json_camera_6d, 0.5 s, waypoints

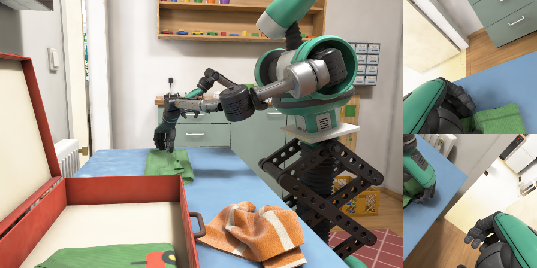R -52 -87 1495, 0 99 17, -99 2 -13, 34, tips 15 22 124, 21 71 125, 4 71 125, -13 71 122, -28 74 109. L -139 65 1335, 2 99 11, 47 9 -88, 30, tips 15 -24 125, 21 -70 125, 4 -69 125, -12 -69 121, -27 -71 109. Base. Camera 304, 1 -99 -17
{"right": {"position": [-0.052, -0.087, 1.495], "rotation": [0.132, 0.165, -0.977, -0.991, 0.020, -0.131], "gripper": 0.034, "thumb": [0.015, 0.022, 0.124], "index": [0.021, 0.071, 0.125], "middle": [0.004, 0.071, 0.125], "ring": [-0.013, 0.071, 0.122], "little": [-0.028, 0.074, 0.109]}, "left": {"position": [-0.139, 0.065, 1.335], "rotation": [0.885, -0.066, 0.461, 0.465, 0.085, -0.881], "gripper": 0.030, "thumb": [0.015, -0.024, 0.125], "index": [0.021, -0.070, 0.125], "middle": [0.004, -0.069, 0.125], "ring": [-0.012, -0.069, 0.121], "little": [-0.027, -0.071, 0.109]}, "base": [0.000, 0.000, 0.000]}

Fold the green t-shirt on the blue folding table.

{"right": {"position": [-0.052, -0.087, 1.495], "rotation": [0.132, 0.165, -0.977, -0.991, 0.020, -0.131], "gripper": 0.034, "thumb": [0.015, 0.022, 0.124], "index": [0.021, 0.071, 0.125], "middle": [0.004, 0.072, 0.125], "ring": [-0.013, 0.072, 0.122], "little": [-0.028, 0.074, 0.109]}, "left": {"position": [-0.136, 0.069, 1.328], "rotation": [0.885, -0.066, 0.461, 0.465, 0.079, -0.882], "gripper": 0.012, "thumb": [0.015, -0.035, 0.125], "index": [0.021, -0.061, 0.125], "middle": [0.004, -0.059, 0.125], "ring": [-0.012, -0.062, 0.121], "little": [-0.027, -0.062, 0.109]}, "base": [0.000, 0.000, 0.000]}
